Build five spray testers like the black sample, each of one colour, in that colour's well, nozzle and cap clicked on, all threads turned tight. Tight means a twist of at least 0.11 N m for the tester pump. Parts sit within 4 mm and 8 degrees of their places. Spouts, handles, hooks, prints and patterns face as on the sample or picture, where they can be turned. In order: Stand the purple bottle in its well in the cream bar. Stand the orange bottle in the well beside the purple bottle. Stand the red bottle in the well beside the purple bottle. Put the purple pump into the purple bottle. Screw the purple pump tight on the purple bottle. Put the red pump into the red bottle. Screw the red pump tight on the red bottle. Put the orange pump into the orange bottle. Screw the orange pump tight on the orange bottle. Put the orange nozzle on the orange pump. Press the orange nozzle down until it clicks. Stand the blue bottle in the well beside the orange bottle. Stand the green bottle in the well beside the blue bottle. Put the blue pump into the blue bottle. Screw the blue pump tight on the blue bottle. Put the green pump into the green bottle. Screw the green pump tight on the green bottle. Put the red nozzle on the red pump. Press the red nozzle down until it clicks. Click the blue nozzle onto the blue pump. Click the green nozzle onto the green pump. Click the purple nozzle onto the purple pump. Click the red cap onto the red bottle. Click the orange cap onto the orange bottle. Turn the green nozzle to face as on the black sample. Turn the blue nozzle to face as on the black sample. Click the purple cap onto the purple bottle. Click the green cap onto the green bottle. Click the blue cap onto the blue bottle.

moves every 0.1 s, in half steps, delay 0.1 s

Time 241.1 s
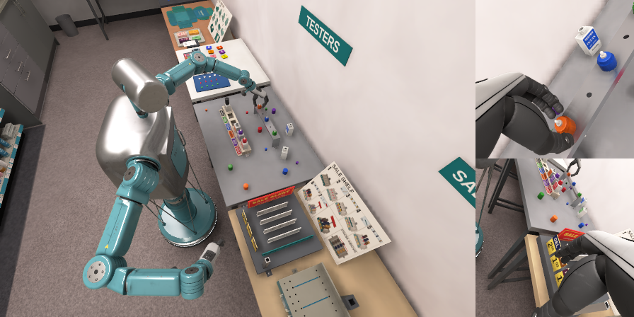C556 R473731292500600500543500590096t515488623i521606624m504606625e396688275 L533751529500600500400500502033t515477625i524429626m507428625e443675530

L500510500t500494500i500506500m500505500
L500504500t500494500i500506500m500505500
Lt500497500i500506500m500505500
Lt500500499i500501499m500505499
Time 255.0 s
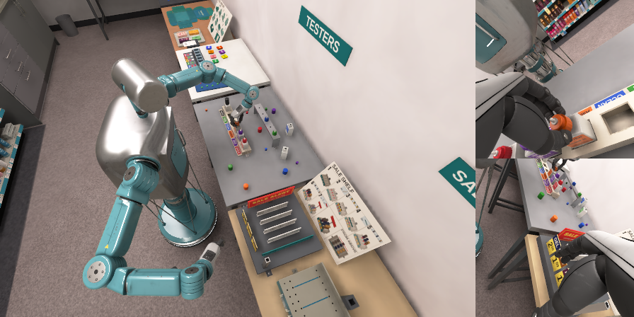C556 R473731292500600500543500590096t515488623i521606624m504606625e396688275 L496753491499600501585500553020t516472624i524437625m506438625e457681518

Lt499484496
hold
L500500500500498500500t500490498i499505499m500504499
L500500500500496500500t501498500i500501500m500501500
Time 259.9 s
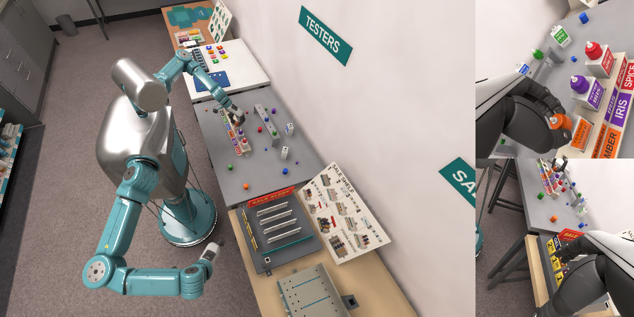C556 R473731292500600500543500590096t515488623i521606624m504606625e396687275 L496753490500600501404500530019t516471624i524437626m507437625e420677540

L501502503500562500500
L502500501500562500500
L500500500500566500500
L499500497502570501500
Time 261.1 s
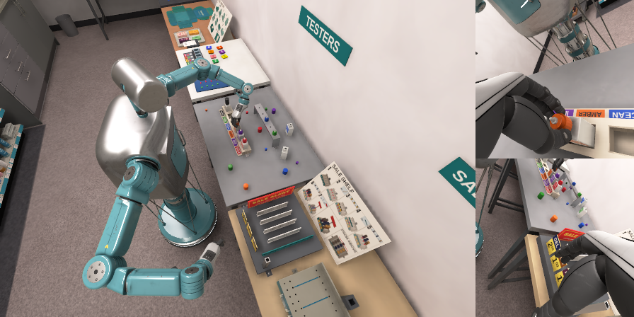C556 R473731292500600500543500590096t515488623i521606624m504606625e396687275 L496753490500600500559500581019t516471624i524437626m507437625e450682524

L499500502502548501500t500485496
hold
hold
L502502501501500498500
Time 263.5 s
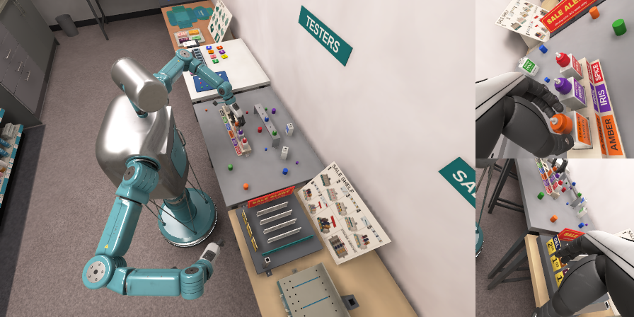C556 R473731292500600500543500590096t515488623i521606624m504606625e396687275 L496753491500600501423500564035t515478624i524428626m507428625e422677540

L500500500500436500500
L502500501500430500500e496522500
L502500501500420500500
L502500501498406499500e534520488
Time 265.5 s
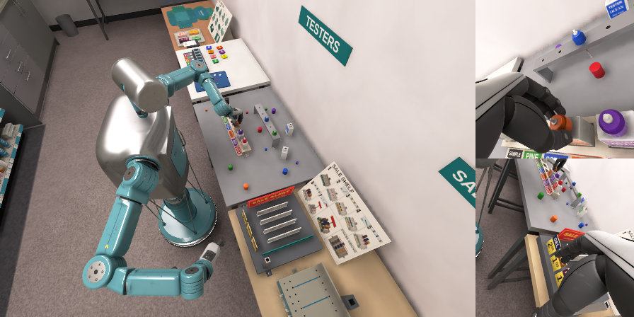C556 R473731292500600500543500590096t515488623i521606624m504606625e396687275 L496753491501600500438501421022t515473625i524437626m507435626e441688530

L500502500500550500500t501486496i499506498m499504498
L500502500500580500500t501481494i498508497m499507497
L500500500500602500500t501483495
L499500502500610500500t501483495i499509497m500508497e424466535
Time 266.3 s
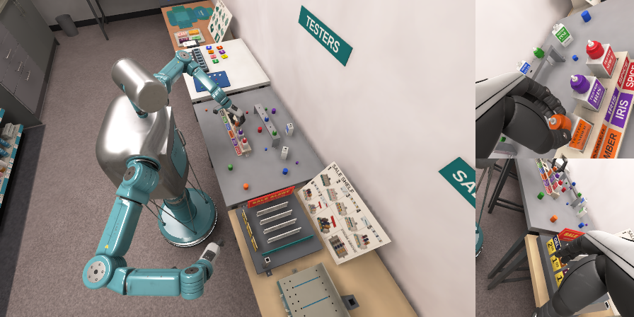C556 R473731292500600500543500590096t515488623i521606624m504606625e396688275 L496753490500600501404500527019t515471624i524437625m506436625e421679540

L499500502500564500500
L500500500500562500500
L502500501500564500500
L500502500502568501500
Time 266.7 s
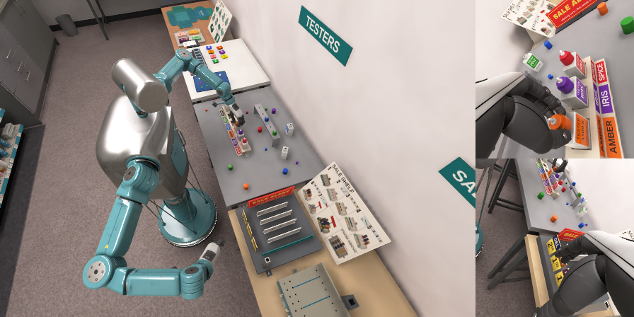C556 R473731292500600500543500590096t515488623i521606624m504606625e396688275 L496753491501600501426500567019t515471624i524437625m506436625e421677540

L500502500502574501500
L500500500500590500500
L501500498500606500500
L501500498500612500500
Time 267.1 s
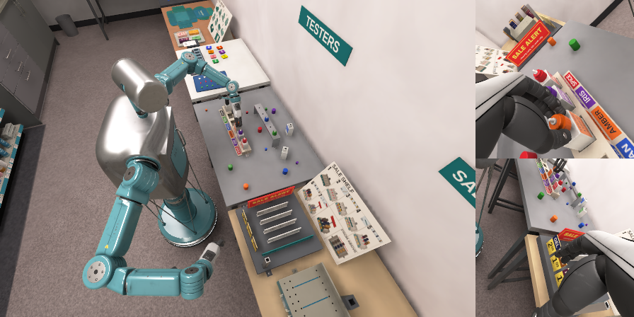C556 R473731292500600500543500590096t515488623i521606624m504606625e396688275 L496753491501600501477499597019t515471624i524437625m506436625e429679537

L501500498500614500500e588512447
L500502500502614501500
L500500500503610499500
L500500500503592499500e562500447
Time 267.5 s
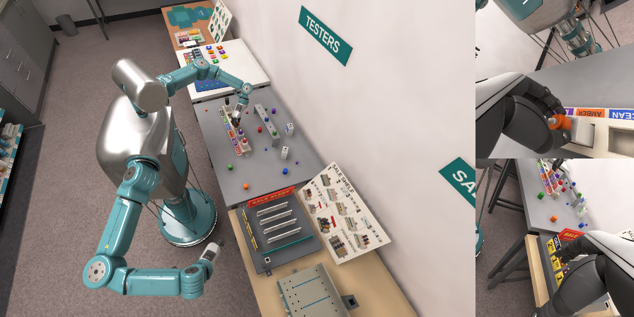C556 R473731292500600500543500590096t515488623i521606624m504606625e396688275 L496753491501600499556500583019t515471624i524437625m506436625e447683527

L500500500503568499500
L502500501503538499500
hold
hold
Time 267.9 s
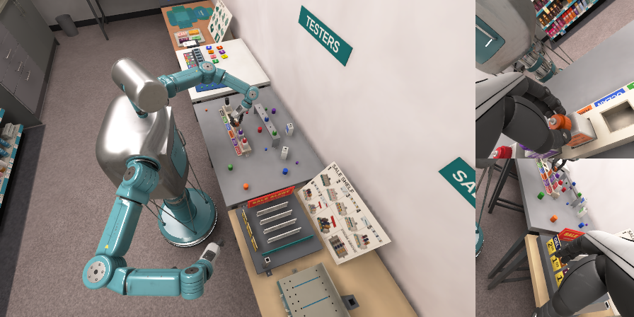C556 R473731292500600500543500590096t515488623i521606624m504606625e396687275 L496753490501600500585500553019t515471624i524437625m506436625e456683518

hold
L500500500500498500500t502487497i498507498m500506498
L500500500500496500500t501496499i499502499m500502499
L500500500500492500500t500501500i500499500m500499500
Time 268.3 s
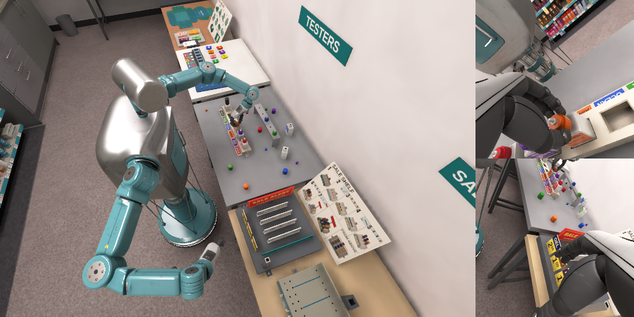C556 R473731292500600500543500590096t515488623i521606624m504606625e396687275 L496753491500600500584500554020t515471624i524437625m506436625e456683518

L500500500500486500500t500501500
L500500500500472500500t500501500i500498500m500498500
L500500500500454500500t500502500i500497500m500498500
L500500500500424500500t500505500i500492500m500494500e455494542
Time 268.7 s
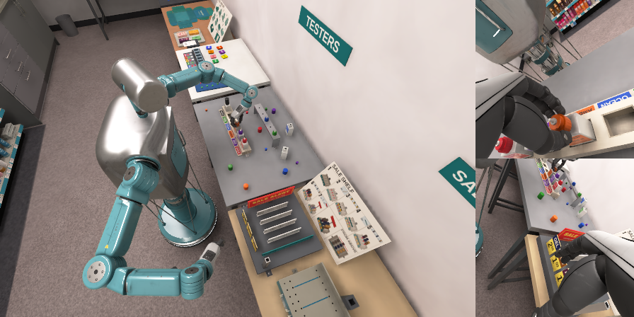C556 R473731292500600500543500590096t515488623i521606624m504606625e396687275 L496753491500600500575500566024t515473624i524435625m506433625e454683520

L500500500501398498500t500506500
L499500502500384500500t500504500
L499500502498382499500e409486559
L500500500498388499500
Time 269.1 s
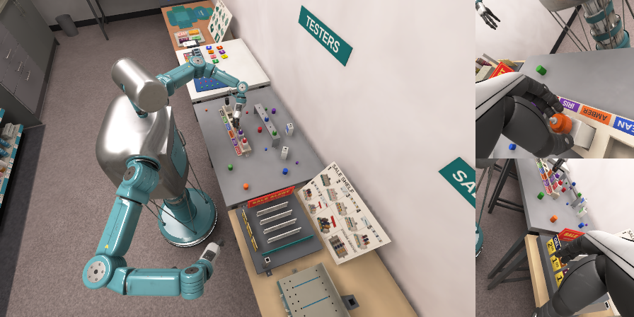C556 R473731292500600500543500590096t515488623i521606624m504606625e396687275 L496754491500600501510499599035t515478624i524428625m506428625e441682531

L498498499498396499500
L498498499498410499500
L498500499498424499500
L500500500500432500500
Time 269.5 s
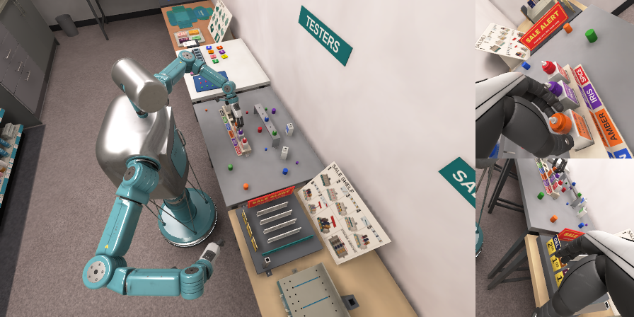C556 R473731292500600500543500590096t515488623i521606624m504606625e396688275 L496754491500600501442499582036t514478624i524428625m506428625e426678539

L498500499500436500500
L499500497500438500500
L501500498498434499500
L502500501500430500500
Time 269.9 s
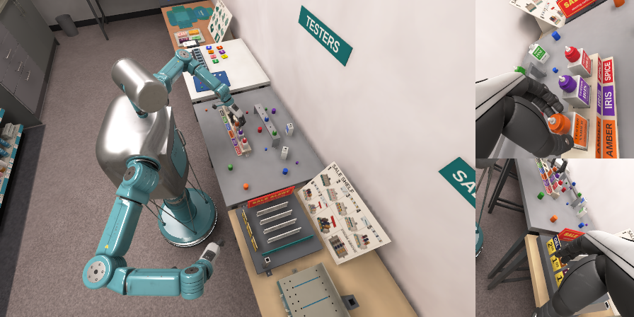C556 R473731292500600500543500590096t515488623i521606624m504606625e396688275 L496754490499600501412499547036t514478624i524428625m506428625e421677540

L501500503500424500500
L502498501501412498500
L503498499499398497500
L503498499499388497500
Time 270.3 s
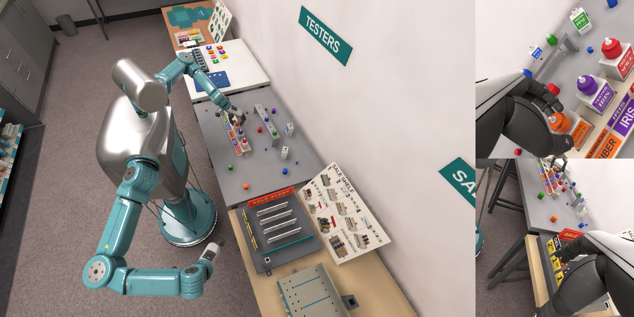C556 R473731292500600500543500590096t515488623i521606624m504606625e396688275 L496754491499600501401499488036t514478624i524428625m506428625e423681539

L502500501501386498500
L500500500503404499500
L500500500502430501500
L500500500502462501500
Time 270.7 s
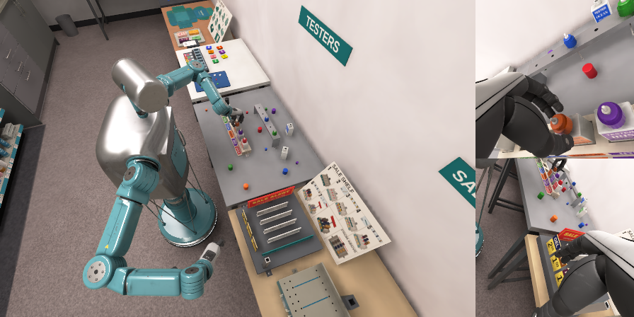C556 R473731292500600500543500590096t515488623i521606624m504606625e396688275 L496753490501600500434500425036t514478624i524428625m506428625e438688532

L500500500500486500500
hold
hold
L500502500502502501500t501495500i499505500m500504500
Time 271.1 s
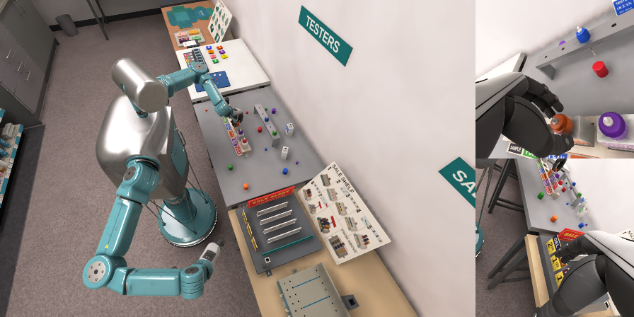C556 R473731292500600500543500590096t515488623i521606624m504606625e396688275 L496753491501600500444500417036t514478624i524428625m506428625e441690529

L500502500502506501500m500505500e502492501
L500500500500506500500t501495500i500505500m500505500
L500498500500506500500t500496500i500505500m500505500
L500500500499508502500t500496500i500505500m500505500
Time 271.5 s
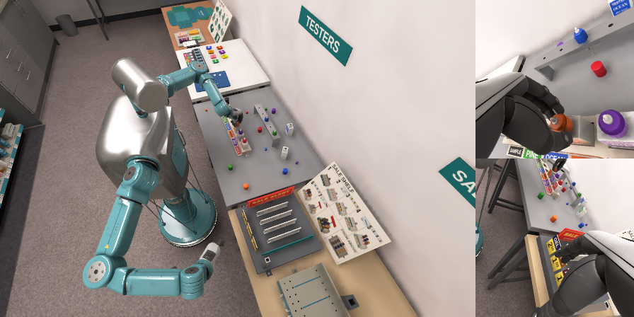C556 R473731292500600500543500590096t515488623i521606624m504606625e396688275 L496753491500600501441501419026t515474624i524433625m506433625e441689529

L500500500500512500500t500496500i500506500m500505500
L500500500500528500500t500501500i500500499m500505500
L500502500500548500500t500494499i499503499m500502499
L500502500497576501500t501487496i499506498m500504497
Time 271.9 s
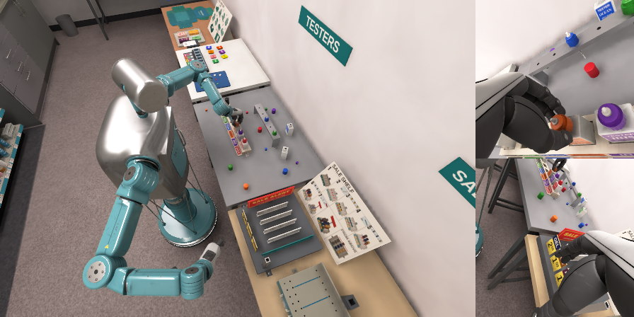C556 R473731292500600500543500590096t515488623i521606624m504606625e396688275 L496753491500600501429500430022t515474625i524436625m506437626e439688531

L500502500499600502500t501481495i499509498m500506497
L498500499500608500500t501484495i499507498
L498500499498608499500t501484495i499508497e442462525
L500500500497594501500m499507497
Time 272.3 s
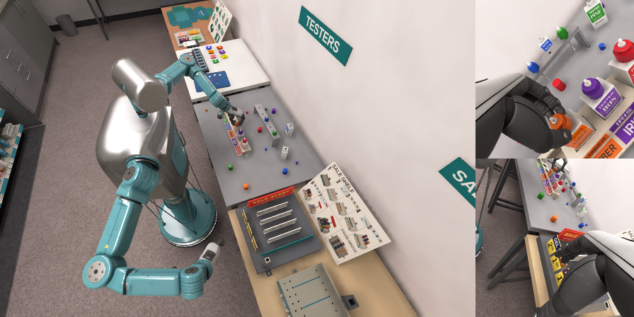C556 R473731292500600500543500590096t515488623i521606624m504606625e396688275 L496754490499600501400499493019t516471624i524436625m507437625e425683538

L500500500497576501500
L500500500498568499500
L501500503500566500500
L502500501500564500500
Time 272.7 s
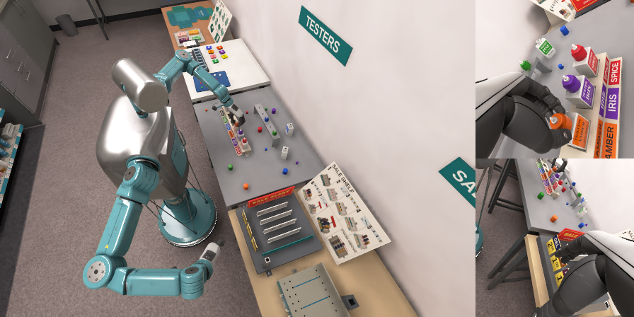C556 R473731292500600500543500590096t515488623i521606624m504606625e396688275 L496754491500600500412500548019t516470624i524436625m506437625e420678540

L500500500500564500500
L500500500500568500500
L501500498500572500500
L499500497500586500500
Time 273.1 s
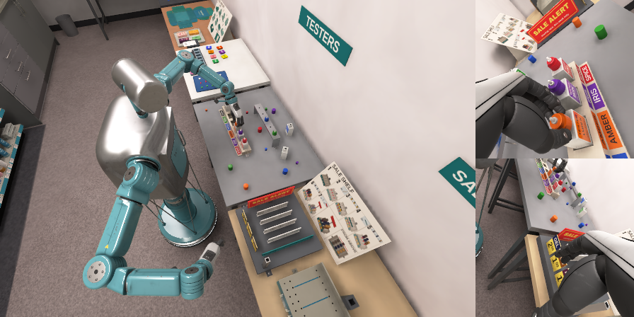C556 R473731292500600500543500590096t515488623i521606624m504606625e396688275 L496754491500600501439499579019t516470624i524436625m506437625e424678539

L499500497500602500500
L501500498499612502500
L501500498500614500500e591512446
L498500499500614500500
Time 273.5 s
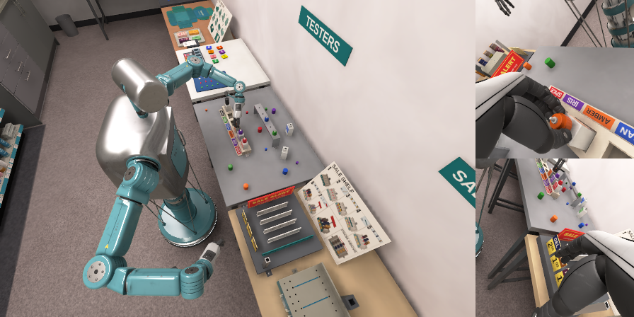C556 R473731292500600500543500590096t515488623i521606624m504606625e396688275 L496754491500600500516500599019t516470624i524436625m506437625e437683533

L500500500502612501500
L500502500502594501500e563500445
L500500500503570499500
L499500502503542499500
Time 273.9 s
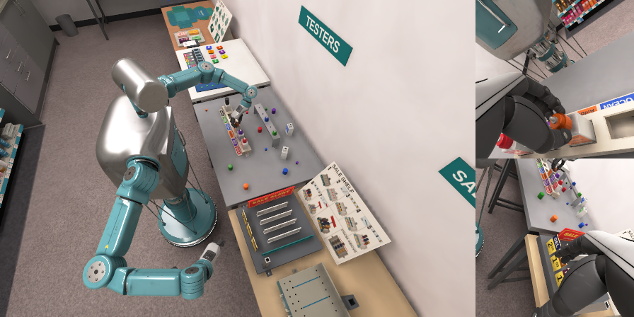C556 R473731292500600500543500590096t515488623i521606624m504606625e396688275 L496754490500600499578501563019t516470624i524436625m506437625e453684521

hold
hold
L501500503500496500500t500487496i498507498m500506498
L500500500500494500500t500495498i499503499m500502499
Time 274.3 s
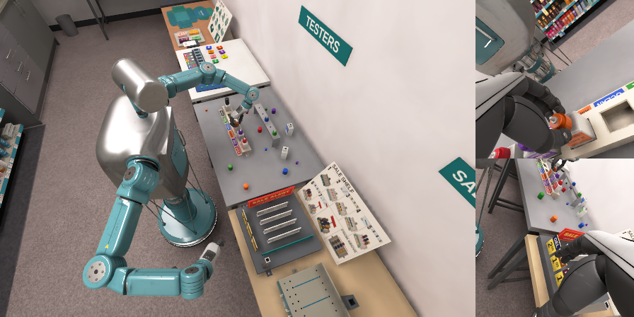C556 R473731292500600500543500590096t515488623i521606624m504606625e396688275 L496754490500600500585500553019t516470624i524436625m506437625e456684518

L500500500500492500500t500501500i500499500m500499500
L500500500500488500500
L500500500500472500500t500501500i501498500m500498500
L500500500500452500500t500501500i500498500m500498500
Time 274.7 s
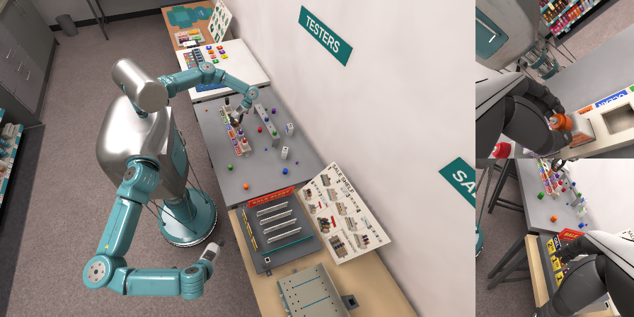C556 R473731292500600500543500590096t515488623i521606624m504606625e396688275 L496754490500600500580500560023t515473624i524435625m506436625e455684519

L499500502500422500500t500504500i500495500m500495500e451494545
L499500502500396500500t500506500i500495500m500494500
L499500502500384500500t500504500i500496500
L500500500500382500500e410488557
